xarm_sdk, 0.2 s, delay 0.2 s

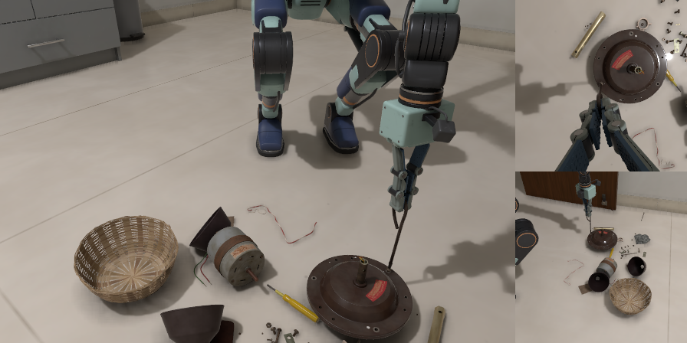R 578 45 217, 5 2 -100, 30 -95 0, 4. Camera 1139 -259 636, -85 7 -53, 8 100 0
arm.set_servo_cartesian([577.8, 44.8, 216.9, 179.9, -3.1, 17.7])
arm.set_gripper_position(25)

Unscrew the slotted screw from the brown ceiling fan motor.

arm.set_servo_cartesian([577.8, 45.0, 215.7, 180.0, -3.1, 18.3])
arm.set_gripper_position(0)
